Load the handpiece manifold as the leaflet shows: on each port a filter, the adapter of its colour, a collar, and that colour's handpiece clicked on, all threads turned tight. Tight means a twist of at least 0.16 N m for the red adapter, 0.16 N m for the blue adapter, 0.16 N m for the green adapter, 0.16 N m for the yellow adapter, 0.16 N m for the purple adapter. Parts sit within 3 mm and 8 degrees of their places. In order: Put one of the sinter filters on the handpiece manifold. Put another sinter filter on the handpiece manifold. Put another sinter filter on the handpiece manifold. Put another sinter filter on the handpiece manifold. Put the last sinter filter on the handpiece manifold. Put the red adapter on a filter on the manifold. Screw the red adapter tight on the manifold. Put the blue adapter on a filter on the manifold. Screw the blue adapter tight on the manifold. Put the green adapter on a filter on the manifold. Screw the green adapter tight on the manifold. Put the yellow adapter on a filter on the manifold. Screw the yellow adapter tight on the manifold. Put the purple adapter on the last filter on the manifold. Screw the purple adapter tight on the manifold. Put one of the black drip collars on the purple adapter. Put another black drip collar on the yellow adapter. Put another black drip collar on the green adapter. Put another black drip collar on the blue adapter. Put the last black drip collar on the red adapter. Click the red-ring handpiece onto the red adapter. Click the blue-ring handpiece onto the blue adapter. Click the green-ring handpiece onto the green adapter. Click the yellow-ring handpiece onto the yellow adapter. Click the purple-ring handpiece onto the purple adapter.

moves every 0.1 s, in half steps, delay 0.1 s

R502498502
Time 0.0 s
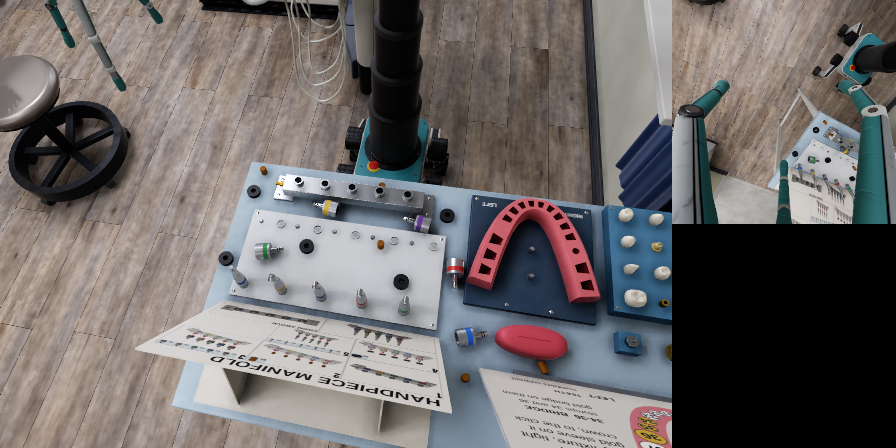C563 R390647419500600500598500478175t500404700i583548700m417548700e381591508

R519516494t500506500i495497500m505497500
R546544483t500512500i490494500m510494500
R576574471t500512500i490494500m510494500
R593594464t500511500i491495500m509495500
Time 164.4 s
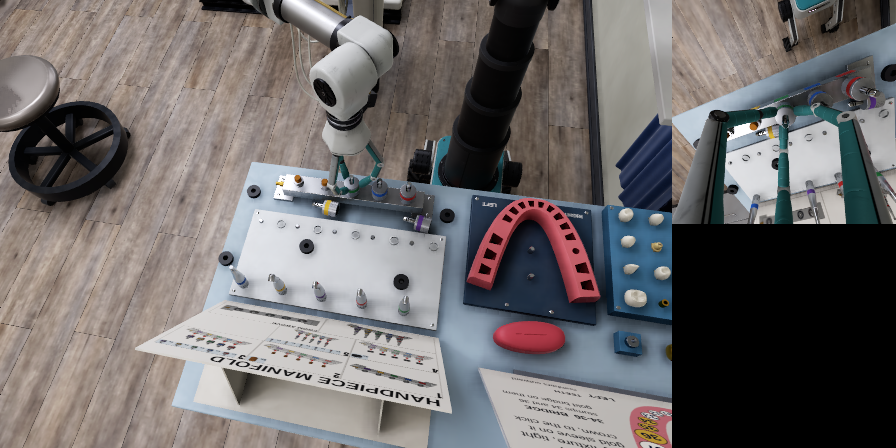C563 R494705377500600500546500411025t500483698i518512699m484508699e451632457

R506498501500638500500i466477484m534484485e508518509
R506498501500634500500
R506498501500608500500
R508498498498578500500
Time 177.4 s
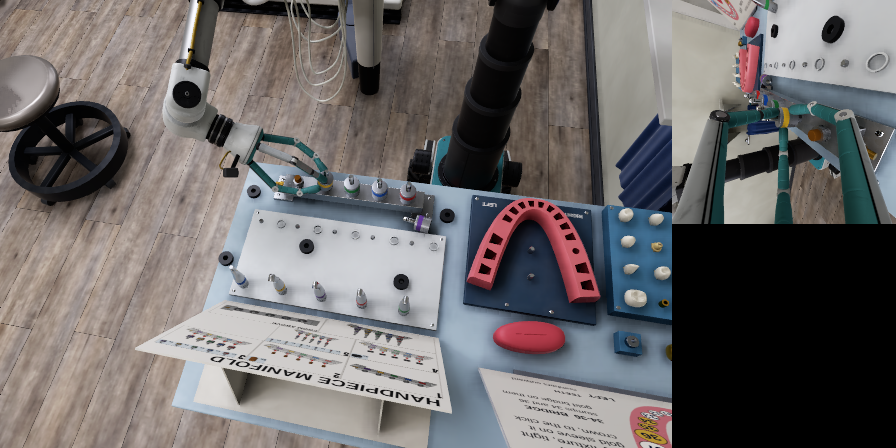C563 R479704379584549476466582546024t500484698i517506698m480510699e447625473

R502498502500500502500
hold
hold
Ri493500498
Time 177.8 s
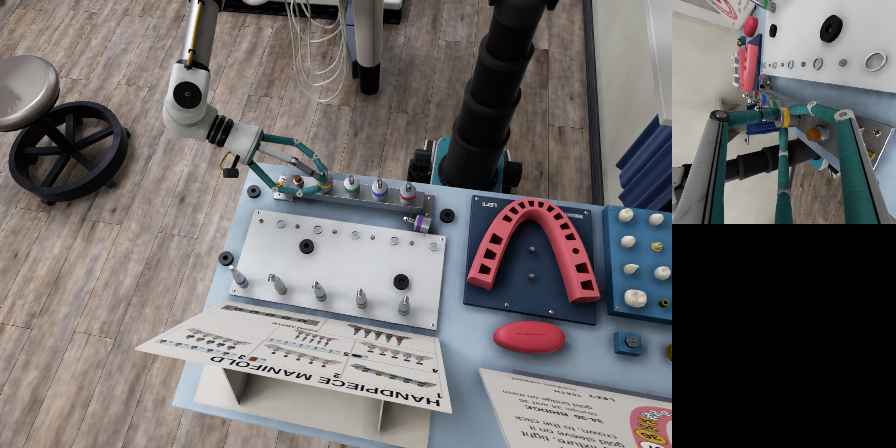C563 R479705379584549476465582546024t500484698i517506698m480511699e448625473

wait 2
Ri497500499m505498499
R504498501498498500500t500499500i500500501m501500500
Ri501501500m499500500
Rt500498500i502501500m499501500
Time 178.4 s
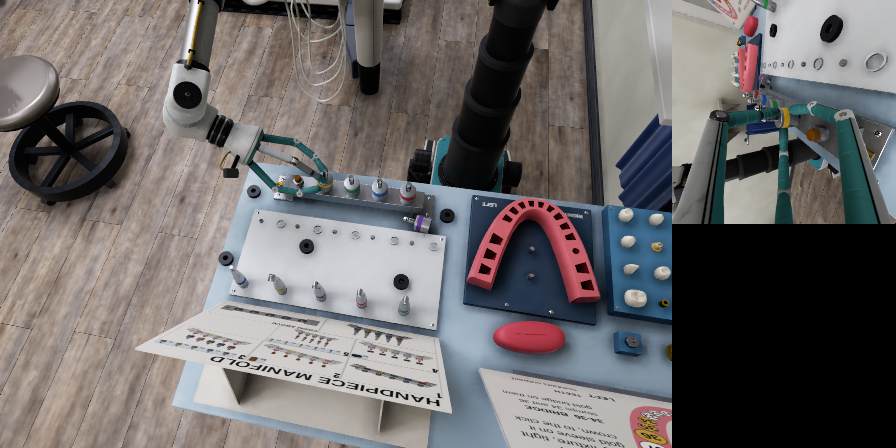C563 R479705379584549476465582546025t500484698i517506699m479511699e448625473

Rt500497500i502502500m498501500
R502496502t500496500i503502500m498501500
R494488503t500496500i503502500m497502500
R487474507498500502500m498501500
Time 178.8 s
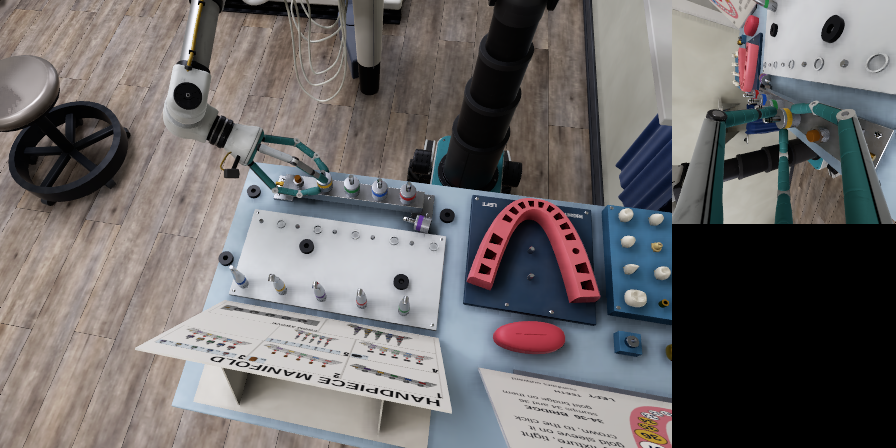C563 R479705379584549476465582545031t500481698i519508698m477512699e448626472

R485452507480488512500t500496501i502503501m501500500
R489436506458472523500i501503501
R498434502434452535500t500497502i501503501
R504446501419440544500t500498501i501502500
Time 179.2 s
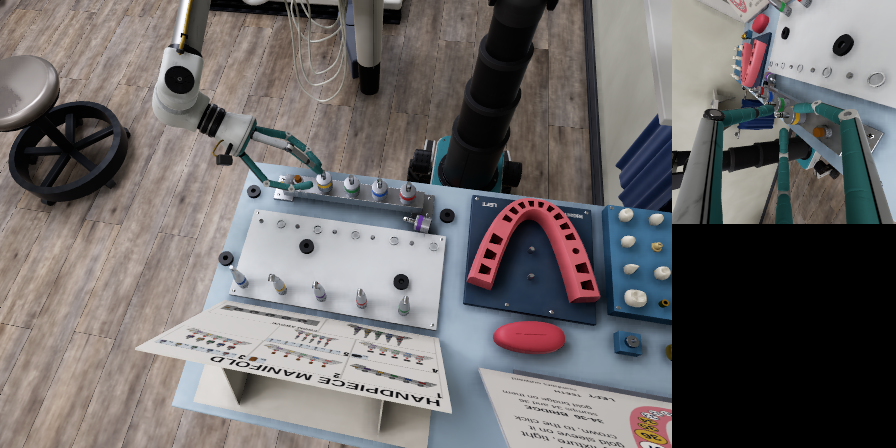C563 R476697380582552477454584528037t500476699i522511699m477513699e446620475

R510464500412428550500e490458512
R510474500410422550500t500499500e492462512
R510482500412418550500i500501500e496476509
R510486500413414547500
